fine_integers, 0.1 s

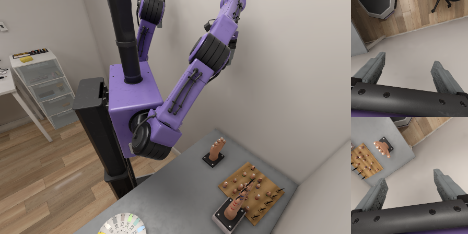R 463 87 525, 0 0 -100, 0 100 0, 94. L 250 500 597, 0 0 -100, 0 100 0, 94. Base. Camera 45 -566 816, 22 72 -66, 96 -28 1
46345,8688,52487,8,-31411,-15,9400,24996,50001,59739,5,31415,-3,9400,0,0,0

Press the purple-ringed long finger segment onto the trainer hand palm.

46447,8503,52375,-129,-31410,-13,9400,24972,49980,59721,-1,31414,3,9400,0,0,0
